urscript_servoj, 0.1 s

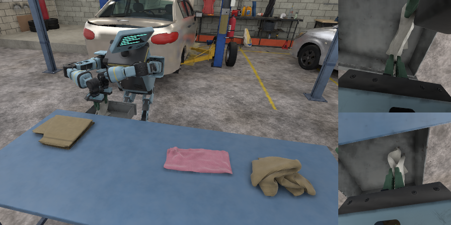R joints 128 23 -96 90 -84 90 64, 534 -95 817, -7 -5 -100, 5 -100 5, 4. L joints 139 -1 -104 99 97 -71 101, 425 -89 818, 10 -5 -99, 5 -100 6, 8. Torso joints 291. Base. Camera 1744 679 1588, -84 -16 -51, -20 98 2
servoj([2.2401, 0.3990, -1.6699, 1.5689, -1.4587, 1.5756, 1.1194]) # right
rq_move(245) # right
servoj([2.4347, -0.0090, -1.8228, 1.7326, 1.6874, -1.2452, 1.7575]) # left
rq_move(237) # left
set_torso([0.291])
set_base([0.000, 0.000, 0.0000])

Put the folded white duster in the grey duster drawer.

servoj([2.2417, 0.3376, -1.6995, 1.5484, -1.4945, 1.5868, 1.1620]) # right
rq_move(255) # right
servoj([2.4206, 0.0561, -1.8435, 1.8149, 1.6172, -1.1727, 1.7959]) # left
rq_move(241) # left
set_torso([0.288])
